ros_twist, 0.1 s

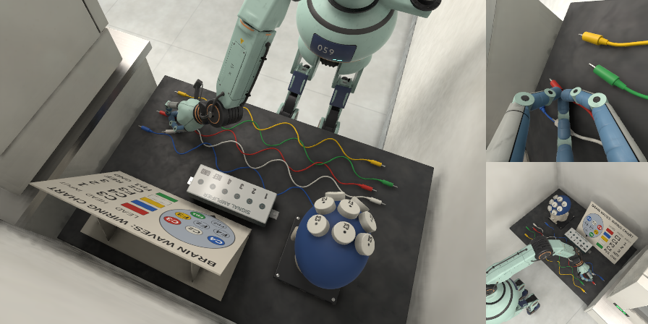R 488 -381 14, -6 -77 -64, 6 64 -77, 5, tips 0 -18 146, 5 -5 142, -6 -3 142. Base. Camera 897 37 839, -39 -17 -91, -39 92 -1

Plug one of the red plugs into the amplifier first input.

twist: {linear: {x: 0.000, y: 0.000, z: 0.000}, angular: {x: 0.00, y: 0.00, z: 0.00}}
gripper: {position: 0.010}
thumb: {thumb_x: 0.000, thumb_y: 0.000, thumb_z: 0.000}
index: {index_x: 0.000, index_y: 0.000, index_z: 0.000}
middle: {middle_x: 0.022, middle_y: 0.031, middle_z: -0.005}
cmd_vel: {linear: {x: 0.000, y: 0.000}, angular: {z: 0.00}}
